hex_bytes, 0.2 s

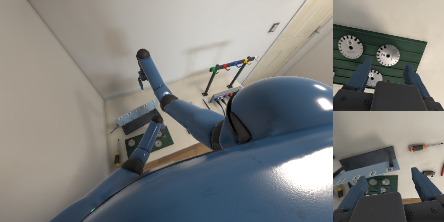R -132 584 604, 0 100 0, 87 0 49, 94. L -63 866 352, -2 100 5, 94 0 35, 70. Camera 928, 0 84 54, 100 0 0

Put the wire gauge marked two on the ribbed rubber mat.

8007FF8008008008000007B7811669800800800425
